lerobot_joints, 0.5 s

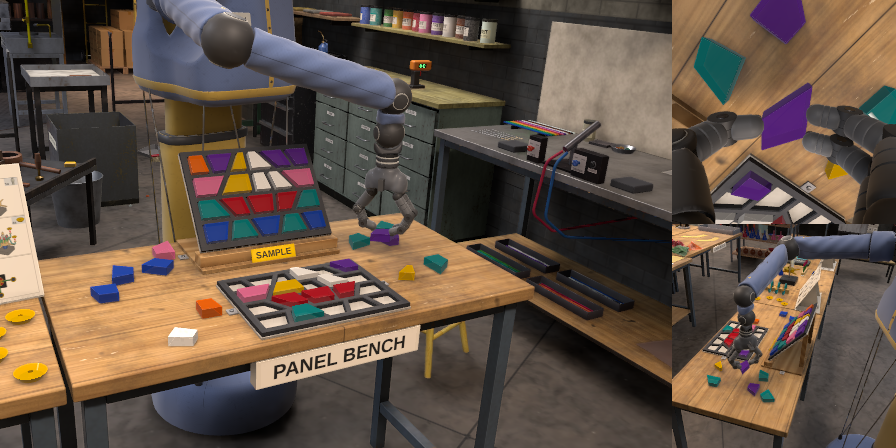R joints 82 21 -103 89 -73 -9 132, 776 -24 71, 2 1 -100, 90 44 3, 39, tips 0 -31 159, 15 30 160, -15 30 161. Torso joints 895. Base. Camera 1918 -1290 693, -68 65 -34, 68 74 6
{"j1.pos": 81.7, "j2.pos": 20.9, "j3.pos": -103.1, "j4.pos": 89.1, "j5.pos": -72.9, "j6.pos": -9.0, "j7.pos": 132.0, "grip.pos": 26, "thumb_x.pos": 0.0, "thumb_y.pos": -31.2, "thumb_z.pos": 158.9, "index_x.pos": 15.2, "index_y.pos": 30.2, "index_z.pos": 160.3, "middle_x.pos": -15.2, "middle_y.pos": 30.1, "middle_z.pos": 160.5, "t1.pos": 895.2, "forward.pos": 0.0, "left.pos": 0.0, "turn_left.pos": 0.0}

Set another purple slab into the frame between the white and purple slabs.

{"j1.pos": 86.7, "j2.pos": 26.8, "j3.pos": -110.7, "j4.pos": 91.8, "j5.pos": -67.1, "j6.pos": -3.9, "j7.pos": 77.9, "grip.pos": 16, "thumb_x.pos": 0.0, "thumb_y.pos": -21.2, "thumb_z.pos": 154.9, "index_x.pos": 15.2, "index_y.pos": 22.3, "index_z.pos": 157.3, "middle_x.pos": -15.2, "middle_y.pos": 22.2, "middle_z.pos": 157.4, "t1.pos": 894.8, "forward.pos": 0.0, "left.pos": 0.0, "turn_left.pos": 0.0}
